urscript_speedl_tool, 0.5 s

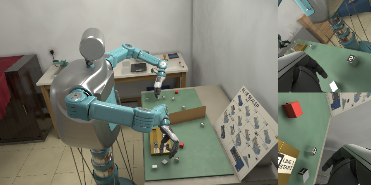R 52 844 869, -43 72 -55, 80 2 -60, 21, tips 15 22 124, 15 72 125, 6 43 74. L 56 856 1490, 0 100 0, 35 0 94, 23, tips 15 -21 124, 16 -73 125, 6 -44 74. Base. Camera 912, -5 48 87, 100 10 0

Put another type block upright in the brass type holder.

speedl(in_tool([0.052, -0.003, 0.051, 0.13, -0.03, 0.18]), a=5) # right
rq_move(200) # right
set_thumb([0.000, 0.000, 0.000]) # right
set_index([0.000, 0.000, 0.000]) # right
set_middle([0.000, 0.000, 0.000]) # right
speedl(in_tool([0.000, 0.000, 0.000, 0.00, 0.00, 0.00]), a=5) # left
rq_move(195) # left
set_thumb([0.000, 0.000, 0.000]) # left
set_index([0.000, 0.000, 0.000]) # left
set_middle([0.000, 0.000, 0.000]) # left
set_base([0.000, 0.000, 0.000])
